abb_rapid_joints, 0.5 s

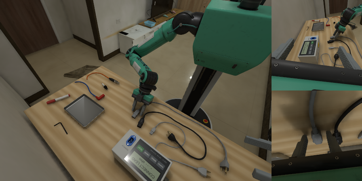R joints 8 48 -26 129 25 -85 50, 494 -300 22, 50 -4 -86, 10 100 1, 46. L joints 43 15 -8 92 95 -92 111, 633 102 304, 0 -97 -24, -93 9 -36, 110. Torso joints 631. Camera 868 -113 638, -60 -33 -73, -49 87 2
T_ROB_R: MoveAbsJ [7.8,47.9,-26.1,128.7,25.2,-84.9,49.6], vmax, fine, tool0;
T_ROB_R: g_MoveTo 46.4;
T_ROB_L: MoveAbsJ [42.7,14.9,-7.5,92.1,94.9,-91.6,111.4], vmax, fine, tool0;
T_ROB_L: g_MoveTo 110.0;
Set_torso [630.7];

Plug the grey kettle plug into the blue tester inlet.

T_ROB_R: MoveAbsJ [7.7,47.8,-26.2,128.4,25.0,-84.5,49.6], vmax, fine, tool0;
T_ROB_R: g_MoveTo 6.4;
